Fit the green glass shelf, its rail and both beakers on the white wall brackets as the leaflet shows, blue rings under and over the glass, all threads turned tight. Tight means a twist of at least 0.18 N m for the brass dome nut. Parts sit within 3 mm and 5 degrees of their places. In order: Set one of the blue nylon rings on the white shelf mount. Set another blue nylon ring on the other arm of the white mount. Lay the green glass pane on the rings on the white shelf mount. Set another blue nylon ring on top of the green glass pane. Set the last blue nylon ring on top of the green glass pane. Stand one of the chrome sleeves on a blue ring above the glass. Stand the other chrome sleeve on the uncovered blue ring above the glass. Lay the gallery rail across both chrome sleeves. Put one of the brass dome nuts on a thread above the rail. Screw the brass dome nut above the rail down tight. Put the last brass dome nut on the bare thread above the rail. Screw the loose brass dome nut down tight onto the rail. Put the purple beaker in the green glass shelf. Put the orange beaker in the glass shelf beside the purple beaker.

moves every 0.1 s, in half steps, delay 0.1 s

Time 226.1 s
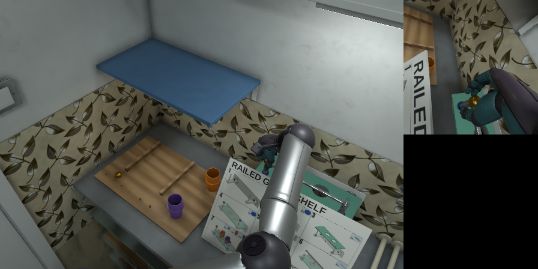C543 R551689421500600500476500597028t517527624i523568626m507572626r490540566l479539559e524637315

R552500509m500495499
R549500512m500493498
R530500525
R507500536i499494499m500499500
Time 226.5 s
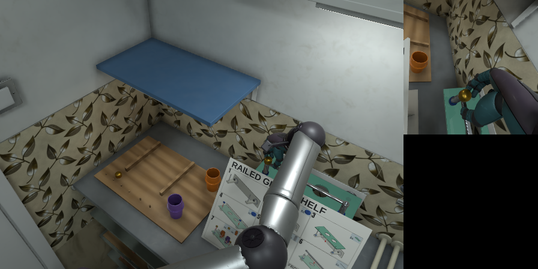C543 R558689423500600500476500597028t515526624i524572626m507567625r490540566l479539559e524640320

R480498533i500496499m500501501
R463498523i500499500
R456500506i500501500m500501500
R453500495
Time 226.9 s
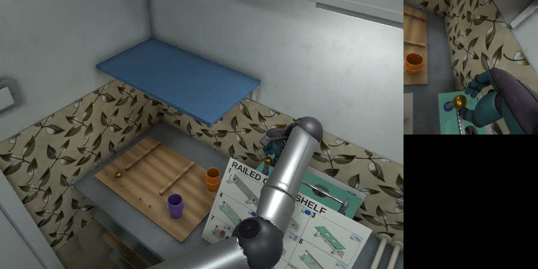C543 R556689428500600500476500597027t513524624i523567625m507567626r490540566l479539559e523641325

R452500486t504502500
R450500479t508504500e505484461
R465500467t510507500e505488453
R485498457t507509499e508494452
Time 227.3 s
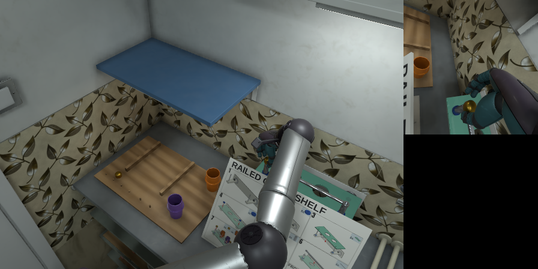C543 R550689426500600500476500597031t514522625i523568625m507568625r490540566l479539559e523638320

R513498462t501503500
R529498476t498500500
R540498494t497498500
R547498505
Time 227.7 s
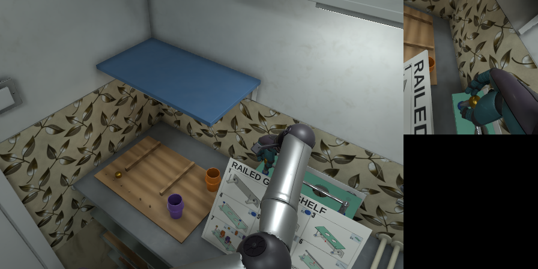C543 R551689421500600500476500597028t516527624i523568625m507572626r490540566l479539559e524637315

R552500509m499494499
R548500514m499493498
R530500525i499496499m499495498
R507500536i499494499m500499500
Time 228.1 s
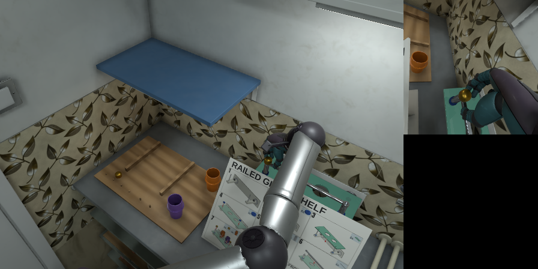C543 R558689423500600500476500597029t515526624i524572626m506567625r490540566l479539559e525640320

R480498533m500501500
R463498523i500499500m500502501
R455498508
R453500495i500501500
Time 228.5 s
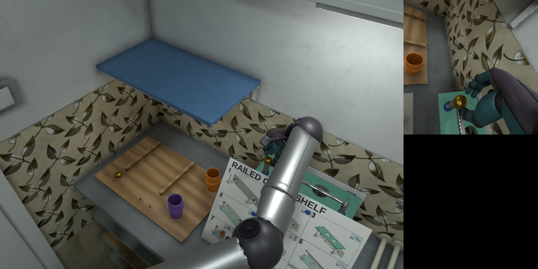C543 R556689428500600500476500597028t513524624i523567625m506567625r490540566l479539559e524641325

R452500486t504502500
R452500480t508504500
R465498467t510508500
R485498457t508509500e508494452
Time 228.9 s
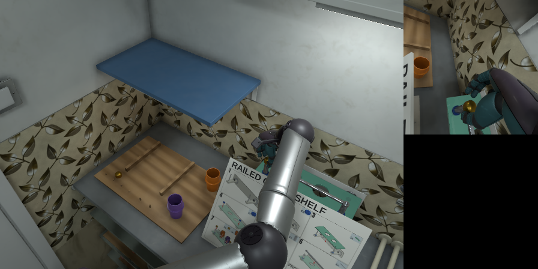C543 R550689426500600500476500597031t514522625i523568625m506568625r490540566l479539559e524638320

R513498462t501503500
R529500476t498499500
R540500494
R547500505m500497499
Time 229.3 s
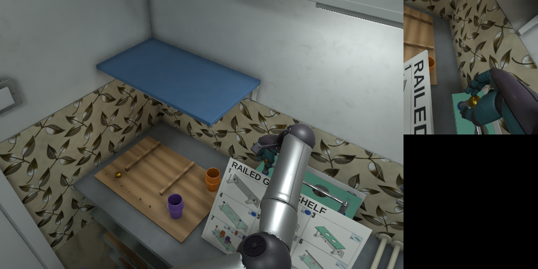C543 R551689421500600500476500597028t516527624i523568625m507572626r490540566l479539559e524637315

R552500509m500494498
R549498510t499500500m499493498
R538498506i500496500m499495499
Ri499493499m500499500
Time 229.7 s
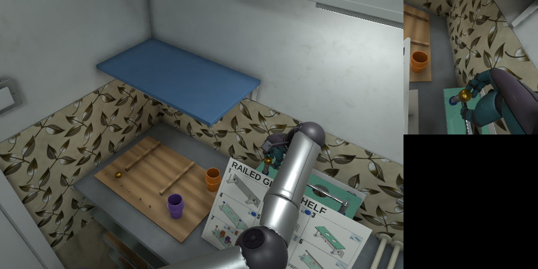C543 R558689423500600500476500597029t515526624i524573626m506567625r490540566l479539559e525641320

Rm500501500
Ri499495499
hold
Rt499499500i500498500
R497500501
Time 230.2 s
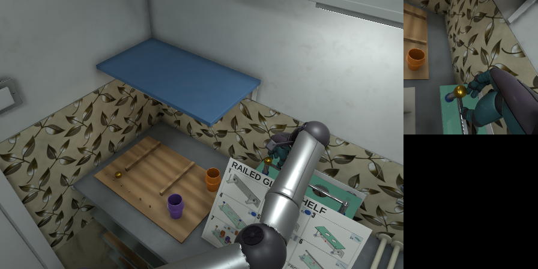C543 R560689423500600500476500597025t515526624i523566625m506567625r490540566l479539559e525642322

R492500516
R483500532
R470500532i500501500
R461500523i500502500
R454500506t501501500
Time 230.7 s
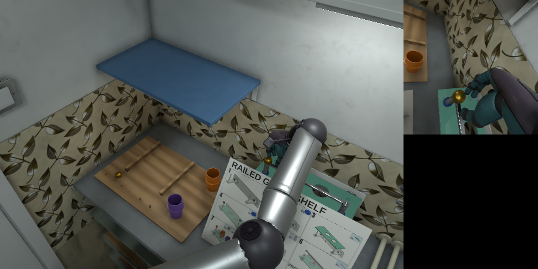C543 R559689427500600500476500597027t514525624i523566625m506567625r490540566l479539559e524642325

R453500495
R450500485t504502500
R450500479t508503500
R463500466t510507499
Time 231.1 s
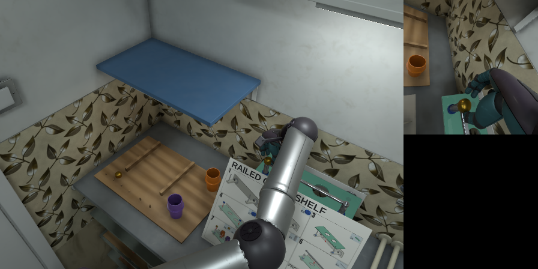C543 R553689427501600500476500597032t508521624i523567625m506567625r490540566l479539559e523639322

R485498457t508509499e508494452
R513498462t502503500
R531498477t498500500
R540500494t497498500
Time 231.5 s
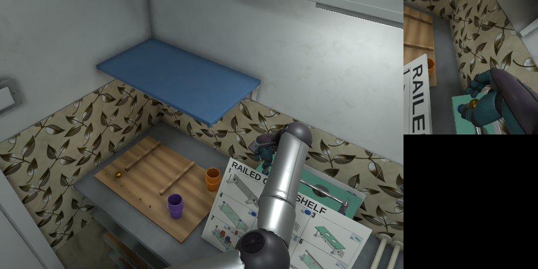C543 R549689422500600500476500597025t518528624i523567625m506567625r490540566l479539559e524637315

R549500506m500497500
R552500509
R549500512m500493499
R530498525
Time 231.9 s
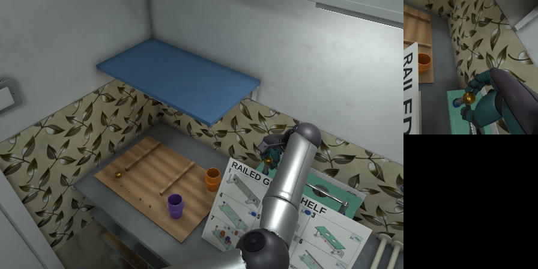C543 R555689423500600500475500597030t515526624i524571626m507570626r490540566l479539559e525640318

R507498536i499494499m500500499
R480500533t500500501i500495500m500501500
R463500523i500499500
R456500506i500501500
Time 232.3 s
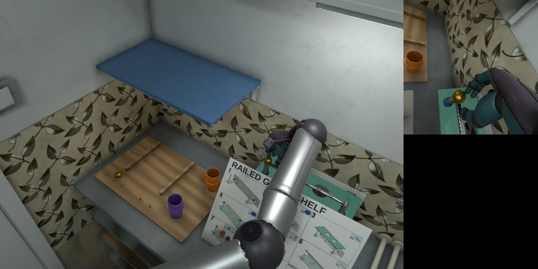C543 R559689427500600500476500597027t515525624i524567625m507567625r490540566l479539559e524642325

R453502497
R449502487
R450502479t508504500
R463500466t511506500
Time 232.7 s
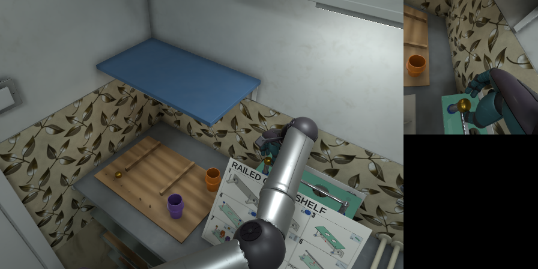C543 R553689427501600500476500597031t507521625i524568625m507568625r490540566l479539559e524639322

R483498456t509509499e506490451
R511496461t502504499e509504467
R529498476t498500500
R540500494t497498500
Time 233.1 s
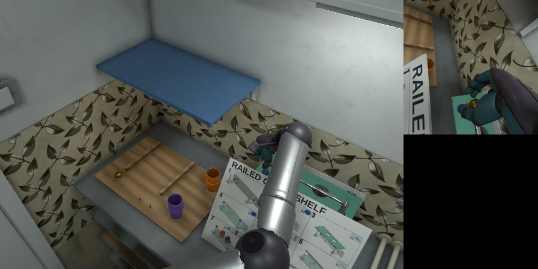C543 R549689422500600500476500597025t518528624i524568625m507568625r490540566l479539559e524637315

R549500506
R554500510
R548500514m499493498
R530498525m499495498
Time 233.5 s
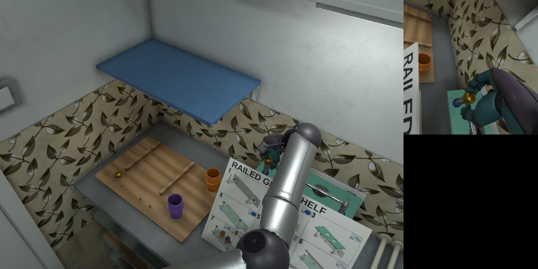C543 R555689423500600500475500597030t515526624i525571626m507571626r490540566l479539559e525640318

R505498535i499493499m500499500
R482498534i499495499m500501500
R466500525t493506499i500499500
R458500513t492511498m500501500
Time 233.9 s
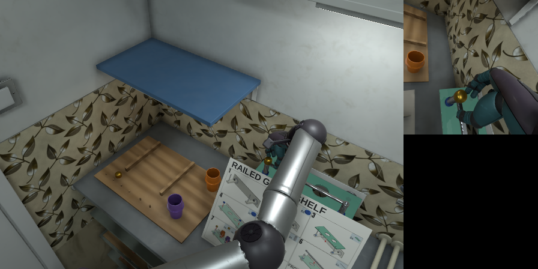C543 R558689426500600500476500597035t520517625i524567625m506567625r490540566l479539559e524642324

R453498501t492514498
R453498490t493514497i500501500
R459496484502496501500t497515497
R485496487502484501500t502515497
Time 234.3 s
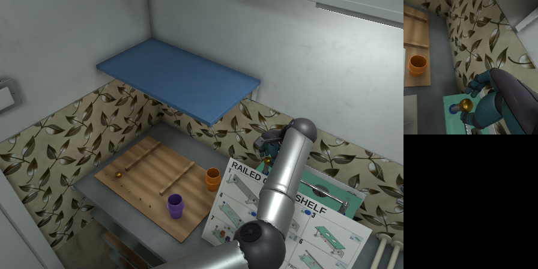C543 R553690427500600499476501597033t510520625i524567625m506568625r490540566l479539559e524639321

R514496490500470500500t506515498
R525500496500460500500t507514498
R517502499500456500500t505512498
R506502500502466501500
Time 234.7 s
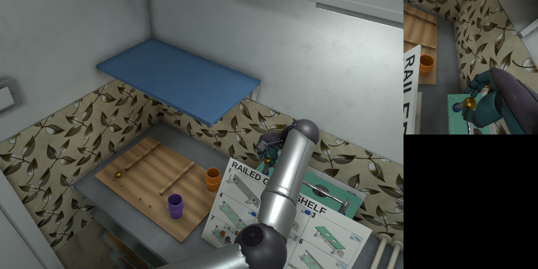C543 R553690425500600500466500594026t514527624i524568625m506568625r490540566l479539559e524641322

hold
Rt499507499
Rt498506499
R497500503500498500500t497504499
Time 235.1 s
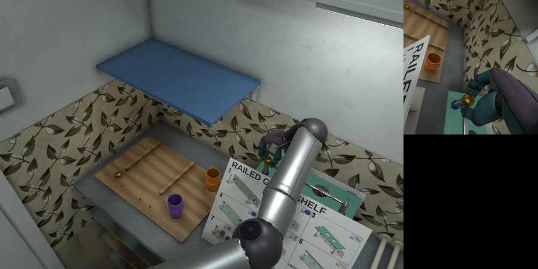C543 R554690424500600500453500588023t518530624i524568625m506568625r490540566l479539559e524644327

Rt496503499
Rt496502499
R497500503t495502499
R496500505t495502499
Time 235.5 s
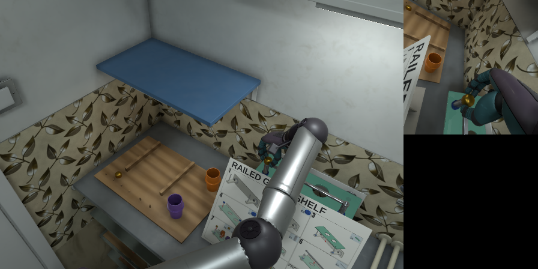C543 R554690424500600500452500588024t518529624i524568625m506568625r490540566l479539559e524645327

R496500507t494501499
hold
Rt494502500
Rt493503500
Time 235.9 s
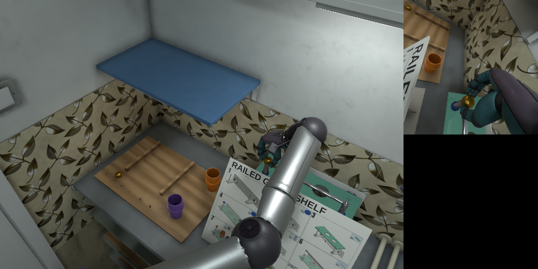C543 R554690425500600500452500588026t517526624i524568625m506568625r490540566l479539559e524645328

hold
Rt493503499
hold
R501500503
R504500501t492504498
R504500499
hold
Rt491504499
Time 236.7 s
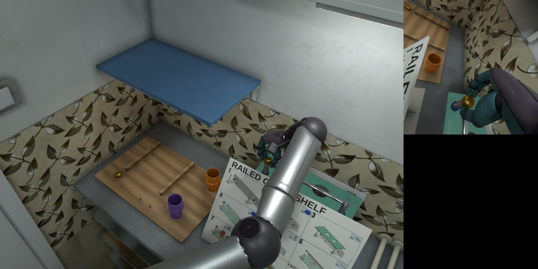C543 R554690425500600500452500588027t517526624i524568625m506568625r490540566l479539559e524645328

hold
Rt490503499
hold
Rt489502499
Rt493501499i500495500m500496500
Rt497500500
Rt498500500i500495500m500495500
Ri500495500m500495500
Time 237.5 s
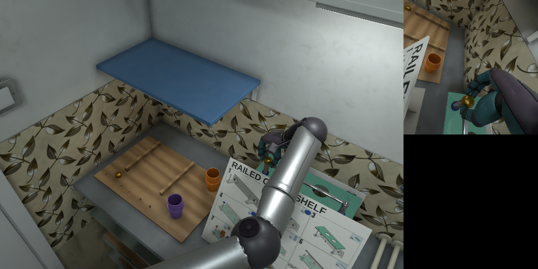C543 R554690425500600500452500588023t517526624i524564625m506565625r490540566l479539559e524645328

Rt497500500i500495500m500495500
Ri500500499m500495500
Ri500501500m500495500
Rt497508498i499495499m500498499
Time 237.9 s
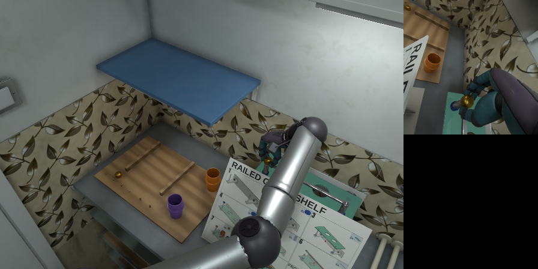C543 R554690425500600500452500588020t518525625i524562626m506560625r490540566l479539559e524645328

Rt499522494i498488497m499492496r500500498l500500498
Rt500534487i497482494m499486492r500500497l501500497
Rt500535485i497481492m499485491
Rt500535485i497480492m499484491r500500497l501501497
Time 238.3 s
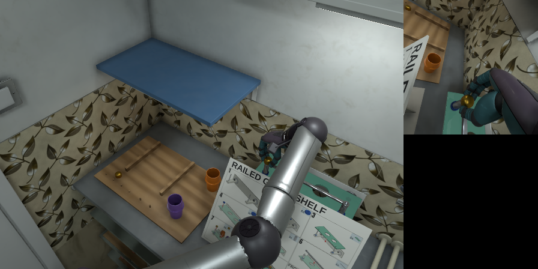C543 R554690425500600500452500588017t519528624i524561626m506558625r490540564l479539558e524645328

Rm499484492r500500497
Rl500500498
Rr500500497l500500498
hold
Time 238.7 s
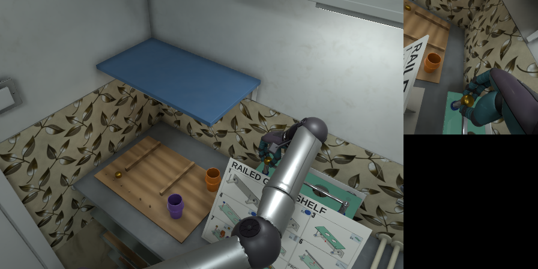C543 R554690425500600500452500588015t519528624i526560626m506558625r490540560l479540555e524645328

Rr500501497l500501498
R501498498500502500500
R497498495500514500500e504498480
R497498491501526498500r499501499l500501499
R495498490501538498500
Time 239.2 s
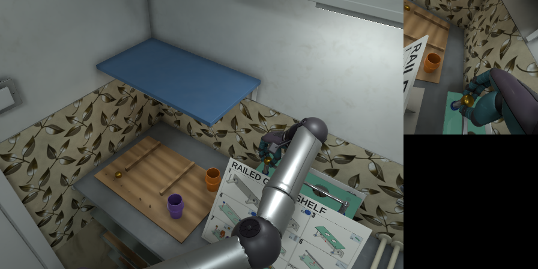C543 R554690425500600500454500589015t519528624i526560626m506558625r490541557l479541552e524645327

R497498491500544500500t500531488i494482493m500486493r500501499l500501499
R496498492500546500500t503533486i494480492m499483491r500502499
R498500493500546500500m499481490
R498500493500548500500t507533486
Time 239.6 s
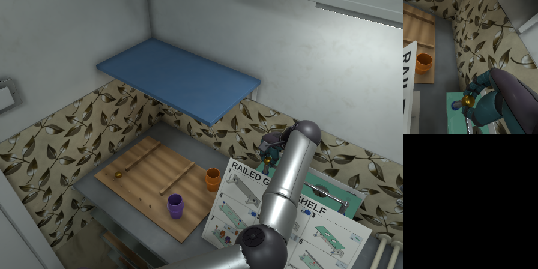C543 R554690425500600500473500596016t514529624i524560626m506560626r490542556l478542551e524640320

R497500495500548500500
R498500493500548500500
R496498494500548500500e479452487
R496500494500548500500t509533486
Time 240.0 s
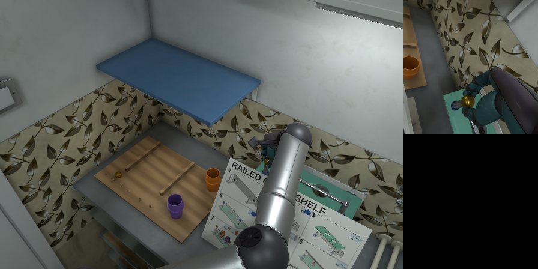C543 R554690425500600500497500600016t513529624i526559626m509561626r490543556l478542551e522633316

R496500494500548500500
R497498495500548500500t511533486m496479489
R496498494500548500500
R496500494498548499500
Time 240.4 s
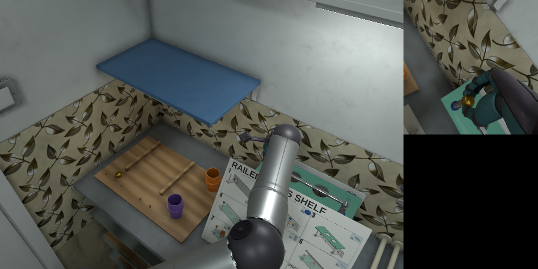C543 R554690424500600501522499598016t514529624i526560626m507561626r490543556l478542551e518625315

R495500496497548501500i494477490m503486493
R496500499497548501500
R494498498500546500500
R492498497500534500500t509532486i492476489m500485492
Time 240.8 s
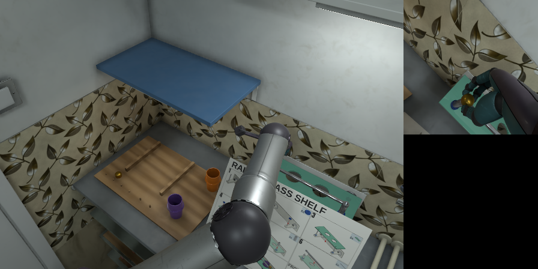C543 R554690424500600500545500589014t516530624i528560626m505557625r490543556l478542551e512617318

hold
hold
R492500499
Ri498474489m500487493
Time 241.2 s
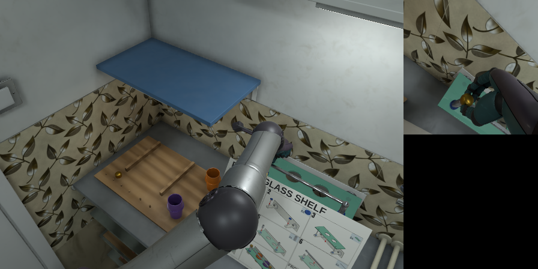C543 R555690424500600500558499582015t518530624i521563627m506556624r490543556l478542551e507612321

hold
R496498499500500500500
Ri490473487m498489495
Ri488473487
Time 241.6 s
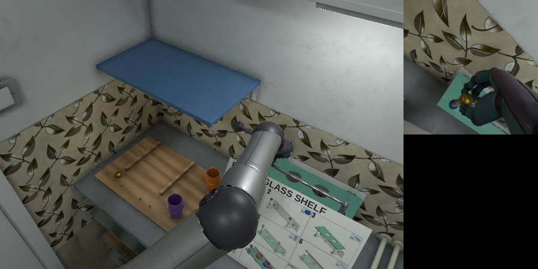C543 R555690423501600500558500581013t520530624i531560626m507555624r490543556l478542551e507612321

hold
Ri493473487
Ri496473488
hold
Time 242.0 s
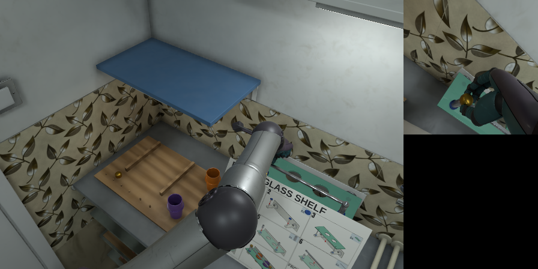C543 R555690424501600500558499582014t519529624i522563626m505555624r490543556l478542551e507612321

R498498499500500500500
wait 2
Rm500491495
Rt504523492i498482493m500494497
Rt501506499i500496499m500499500
Rt500499500i500502500m500501500
Rt500497500i499504500m500503500
Rt500494500i499506500m500509500r500499501l500500501
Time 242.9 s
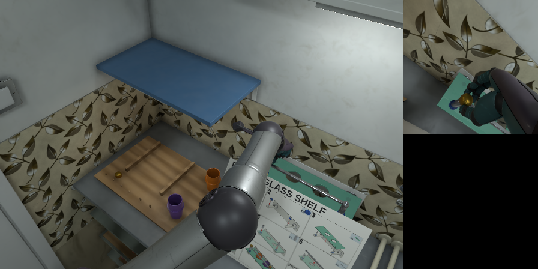C543 R555690424501600500557499582017t519528625i524564627m505556624r490543556l478542551e507613321

Rt498494499i500506499m500513500r500498504l501498503
Rt497498500i501503499m501512501r500499503l501497504
Rt497501500i501500499m501505501r500499506l500499504
Rl500499503
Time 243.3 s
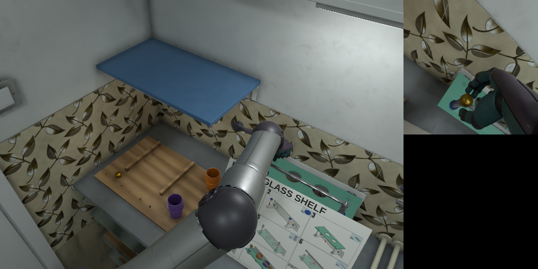C543 R555690424501600500558499582032t517522624i523570626m506568625r490541559l479540554e507613321

Rt499502500
Rr500500502l500500502
Rr500500502l501500502
Rr500500502
Rl501500502
Rr500499501l500500501
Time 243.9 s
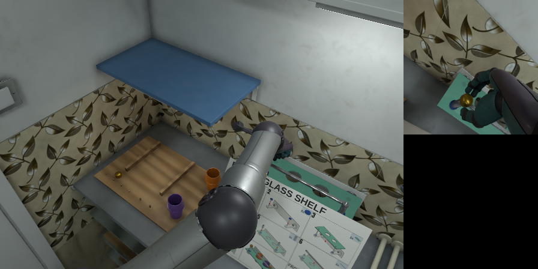C543 R555690424501600500558499582029t515525624i524569625m506569625r490541565l479539559e507613321

R497500497500490500500
R492500499499458502500
R489500501499422502500
R494498500499394502500
R499496497502382501500
